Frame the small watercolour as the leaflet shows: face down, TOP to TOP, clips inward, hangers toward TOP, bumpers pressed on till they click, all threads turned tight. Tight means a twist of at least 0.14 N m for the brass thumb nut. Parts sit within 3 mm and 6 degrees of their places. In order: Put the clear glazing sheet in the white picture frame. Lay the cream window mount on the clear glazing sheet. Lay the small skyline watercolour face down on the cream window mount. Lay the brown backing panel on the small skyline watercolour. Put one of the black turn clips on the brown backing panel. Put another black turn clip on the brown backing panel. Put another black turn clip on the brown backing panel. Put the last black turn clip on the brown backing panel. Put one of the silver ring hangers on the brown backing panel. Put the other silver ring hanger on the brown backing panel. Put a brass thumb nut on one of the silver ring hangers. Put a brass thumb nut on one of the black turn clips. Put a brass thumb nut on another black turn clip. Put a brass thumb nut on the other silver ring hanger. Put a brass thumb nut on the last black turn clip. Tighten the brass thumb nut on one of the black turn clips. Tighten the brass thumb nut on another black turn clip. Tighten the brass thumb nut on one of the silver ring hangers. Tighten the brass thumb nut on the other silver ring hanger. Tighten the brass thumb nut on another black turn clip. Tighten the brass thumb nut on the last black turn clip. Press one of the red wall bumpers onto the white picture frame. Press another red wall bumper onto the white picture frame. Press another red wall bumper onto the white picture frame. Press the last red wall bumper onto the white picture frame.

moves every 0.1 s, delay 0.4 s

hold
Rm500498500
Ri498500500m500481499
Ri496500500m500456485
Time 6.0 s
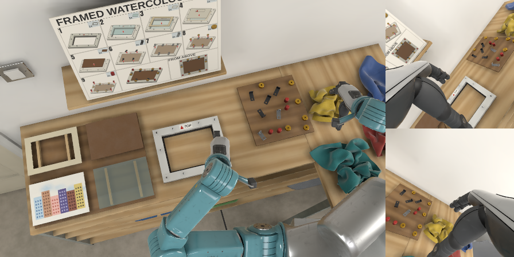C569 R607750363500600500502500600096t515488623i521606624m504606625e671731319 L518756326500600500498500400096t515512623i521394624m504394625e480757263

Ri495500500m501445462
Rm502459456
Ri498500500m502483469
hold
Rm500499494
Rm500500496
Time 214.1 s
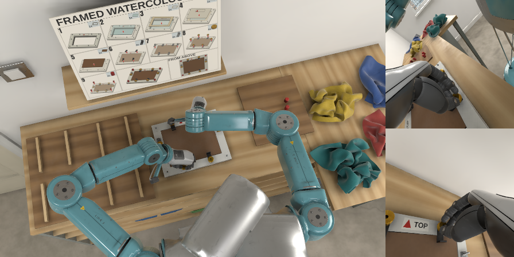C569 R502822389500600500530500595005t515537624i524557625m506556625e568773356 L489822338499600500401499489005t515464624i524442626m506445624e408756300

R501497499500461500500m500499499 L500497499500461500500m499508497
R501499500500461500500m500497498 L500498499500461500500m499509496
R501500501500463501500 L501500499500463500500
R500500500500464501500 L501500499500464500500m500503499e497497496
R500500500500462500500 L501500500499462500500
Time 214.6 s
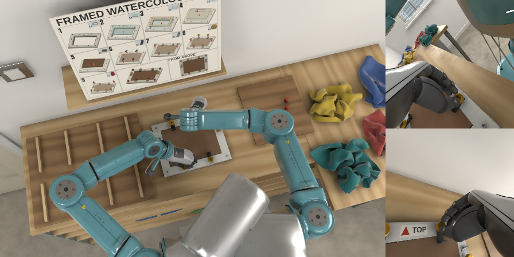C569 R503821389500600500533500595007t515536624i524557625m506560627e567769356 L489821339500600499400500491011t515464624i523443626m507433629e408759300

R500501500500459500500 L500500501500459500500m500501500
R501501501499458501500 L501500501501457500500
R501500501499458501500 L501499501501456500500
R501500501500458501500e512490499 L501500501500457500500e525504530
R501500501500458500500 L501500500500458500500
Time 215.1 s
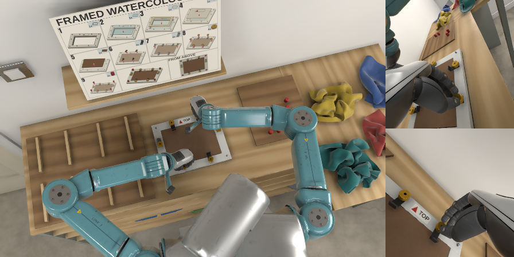C569 R503820389501600500464500593006t516537624i524557625m506557625e585768358 L489820338499600499428499430006t515464624i524443626m506443626e406754297

R501499502500458500500 L501500500500458501500
R500500502499458501500 L501501500500458501500e540504531
R499500502500458501500 L501501500499457501500e543491528
R499501501500455500500 L500501501499455501500e543489523
R499503500500452500500 L500502501500453501500
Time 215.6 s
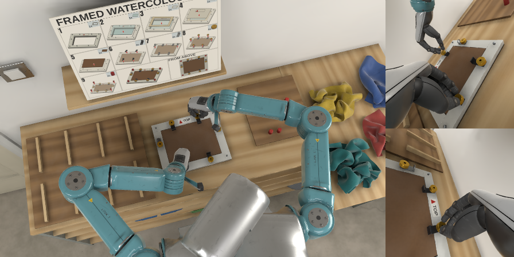C569 R503820389501600500409501542006t516537624i524557625m506557625e594767357 L490820338501600499497499400006t515464624i524443626m506443626e416758309

R499505499500462500500 L500505500500462501500e529510514
R499509499500481500500 L500509499499481501500e515509507
R501508501501505499500 L500508500499506501500e499501500
R502506500501530499500e538500503 L500506499500530500500e482492492
R502505501501545499500m500501501 L500505499500544499500e469488485
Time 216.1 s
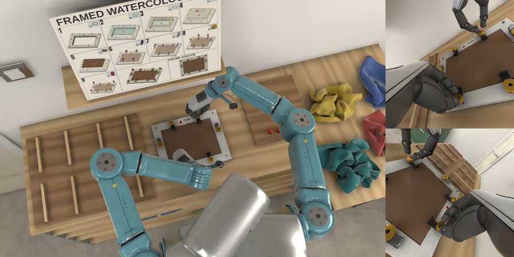C569 R503820390500600500407500464006t516537624i524557625m506557625e579772357 L490820339501600500570499429006t515464624i524443626m506443626e437758321

R502505500500546499500 L500504499499547499500m500497502e465489480
R501505500499543500500t500501500m500502501 L500504499499544500500m501496503e464492478
R502505500499542500500t500505498i500498499m500499500 L500504499499542500500t498500500m501495503e463495475
R502505499500541500500t500507498i499497499m500499500 L499504499500541500500m501494503e464496472
R501505499500540500500e502492500 L499504500500541499500i499501500m501493504e466497470
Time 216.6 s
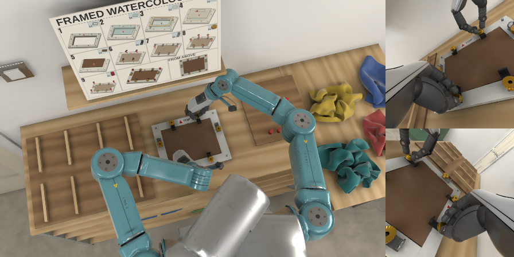C569 R503822390500600501401500483005t516536624i524557625m506556624e585772357 L490822339500600500556500417004t516464624i524442626m506446623e433756320

R501505499499540500500t501507498i499496499m500497499e495499501 L499504500499541499500t498500501e471496470
R501505499499542500500t501506498e487500501 L499504500499543500500t498501501m501492504e475493474
R501505499500544500500t501505498m500498500e478500502 L499505499500545500500t498501500e485487479
R500505499500543500500t501504499i500497499e474501501 L499505499500543499500m500491504
R500505499500536500500t500503499m500499500 L499505500500536499500t498501500i500501499
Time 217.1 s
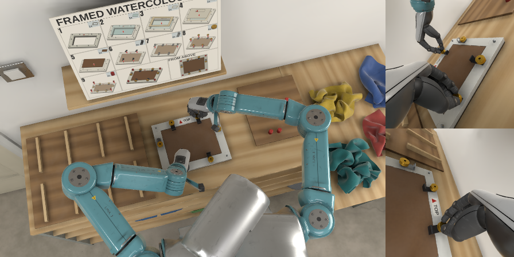C569 R503822389500600501416500555002t515540623i523557625m506556624e592764357 L490822338500600500484500401004t516463624i524443626m506446624e416752307

R500505499500529500500i500498499 L499505500500530499500t498501500m501490504
R501505499499526500500t501502499 L499505502500527500500m501490505e502499503
R500504499499526500500 L499504502500526500500m501490505e494521502
R500505499500530500500 L499505502500531500500m501489505e491542504
R500505499500537500500t500504499 L500505502500537499500i501499501m501489506e494554507
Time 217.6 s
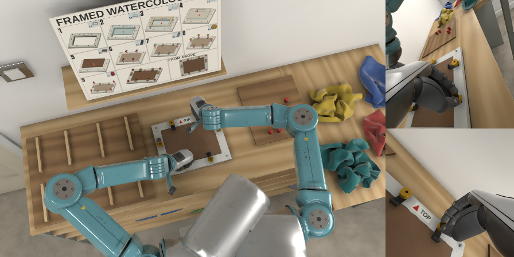C569 R503822389500600500474500597001t515540623i524556625m507556624e582764358 L490822338500600499422499437004t515463624i523443625m506445624e410743298

R500504500500540500500t501506498i499497499m499498500 L500504502500541498500m501488506e503549512
R500504499500530500500 L500504502500531498500t500501501m501487506e506529511
R500504499500514500500 Lt501500501
L501505501500504500500t501500500m501487506
Lm500486506
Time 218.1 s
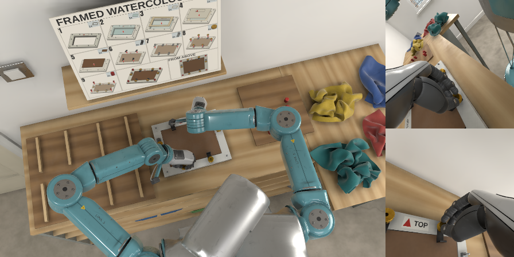C569 R503822389500600500528500596002t515539623i524556625m507556624e568765356 L489822338499600499401499486004t514464624i524444625m506445624e409754300

Lt502499499
Lm500485506
R500500499 L501500501t501500500
R500494499 L501494501501500500500m501484506
R501493500500488501500t500505499 L500494501501488501500
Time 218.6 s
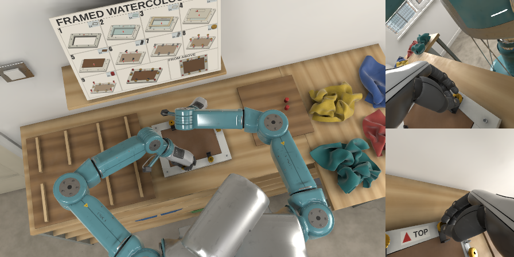C569 R502822389500600500553500585002t515540623i524556625m506556624e560767354 L489822338501600499401501514005t514464625i524443626m506445625e410761303

R501495500500471501500t499493503i500501501m501503502e528491507 L500497500500471501500m500505498e490481487
R501499500500461500500t499493502e536491508 L500500500500462500500m500511496
R500501500500464500500t500494502 L500500500500464500500m500511496
R500501500500480501500 L500500500500479499500m500506497
R500500501500494501500
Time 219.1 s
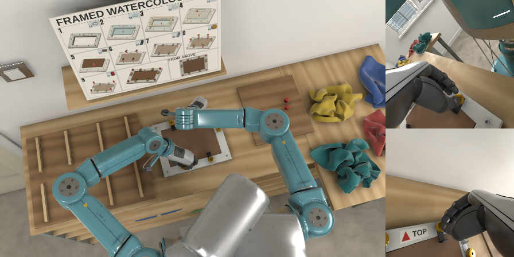C569 R503821389500600500547500588000t516544622i523555624m506554624e563766355 L489820339500600499400500507012t515464624i524443626m507430630e410760302

hold
hold
hold
R500500500500486500500 L500500499500486501500
R501500499500472500500 L501500498500473501500e497504497
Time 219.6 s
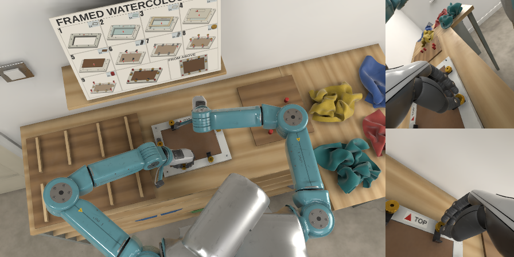C569 R503820389500600500503500600006t515536625i524557626m507557626e575763358 L489820339500600500407500462006t515464624i524443626m507442625e407752297

R502499499500464500500 L503499497500466500500e495523498
R501500500500459500500 L501500499500460500500e499529504
R500500500500454500500e531497498 L499499501501454500500
R501500500500454501500e524495498 L501499501501453500500
R501500501500457501500 L502499501501456500500
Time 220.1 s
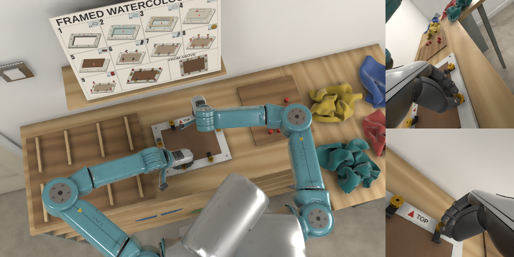C569 R503820389500600500483500599006t515536625i524557626m507557626e580763358 L489820338499600499416499446006t515464624i524443626m507443625e406751296

R500500502499459501500 L501501501500458500500
R500500501499460501500 L500501501500459501500
R501500501500460500500 L500500500500459501500e538503531
R500500501501459500500e483525500 L501501499500460501500e541490528
R499501501500457500500e470531499 L501501500500458501500e542488525
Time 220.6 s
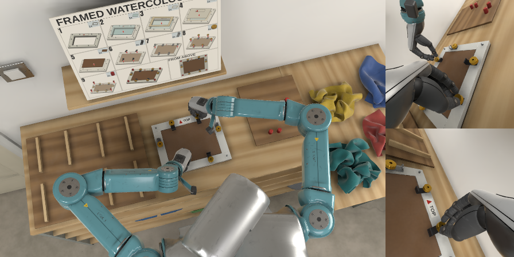C569 R503820389501600500419500558006t515536625i524557626m507557626e593762357 L490820338500600500478500402006t515464624i524443626m507443625e412761304

R500503500500454500500 L500502500499454501500
R500505500500456500500 L500504500499456501500e534509516
R499506500500472500500 L500507500500473501500e521506509
R500508500501494500500 L500508500500495501500
R501506500501521499500 L500506500500521500500
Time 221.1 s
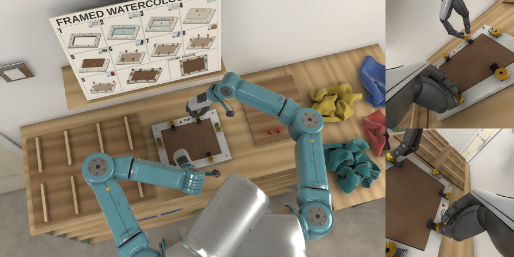C569 R503820390500600500401500488006t515536625i524557626m507557626e586773357 L490820338501600501551500414006t515464624i524443626m507443625e431760319

R502505501501541498500 L500505499499541500500
R502505501500548499500 L500504499499548500500i499500500e464485482
R502505500500546500500 L500503499499547500500m500497503e462486478
R502505500500544500500m499501501 L500503499499545500500t499500500m500496503
R501505500499543500500e513486500 L499503499499544500500e461494470
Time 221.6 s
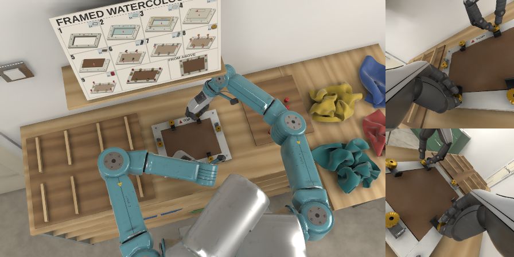C569 R503822389499600500408499460005t515536625i524557626m507557625e577776357 L490822338500600501573501432005t516464624i524443626m506444624e438762322

R501505500499542500500 L499503500500543499500i500501499m500494503
R502505500500542500500 L499503500500542499500t498500500m501494504e469494469
R501505500500543500500 L499504500500543500500m501493504
R501505500499545500500m500501502 L499504500499545500500m501492504
R501505500499544500500 L499504500499544500500t499499500m501491504e491483485
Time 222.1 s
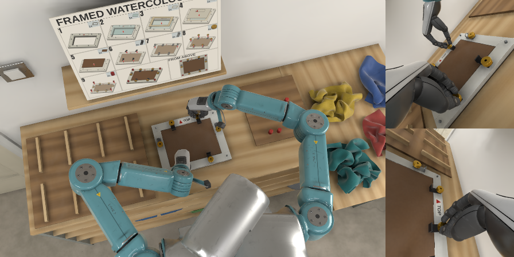C569 R503822389500600500408500539006t515536625i524557626m506557625e593772357 L490822338499600500501500400004t516464624i523442626m506446624e419756311

R501505500500538499500m501502502 L499504500500539499500m501490505e501480494
R501505500500532499500 L500504501500533499500m501490505e506483501
R501505499500530500500 L500504501500530500500m501489505e501499502
R501505499500530500500 L500504502500530500500i500500501e496524503
R500505500500535500500m500503502 L500504502500535500500m501488506e494543505
